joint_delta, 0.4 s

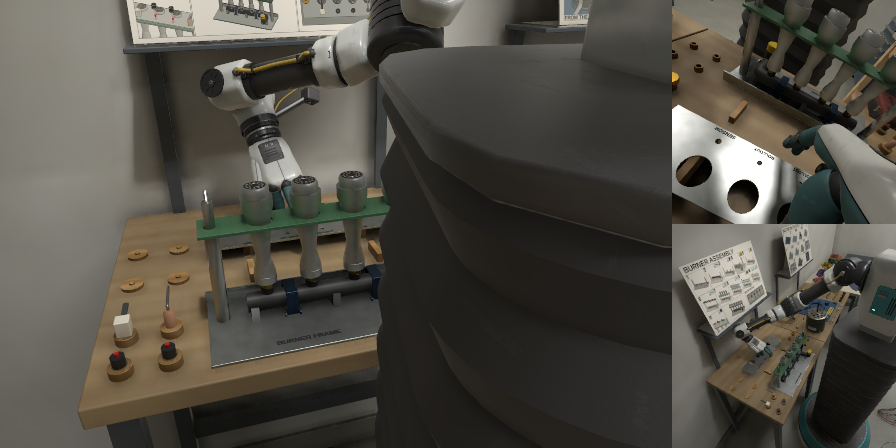R joints 9 45 59 68 -108 -121, 231 -512 44, -22 -6 -97, -25 97 -1, 96, tips 15 -13 123, 24 106 124, 7 106 125, -10 40 66, -21 40 59. Torso joints 462. Base. Camera 183 241 393, -1 -90 -44, -100 3 -2

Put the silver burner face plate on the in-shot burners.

R504504486511504487500t500500500i500500500m500500500l500500500
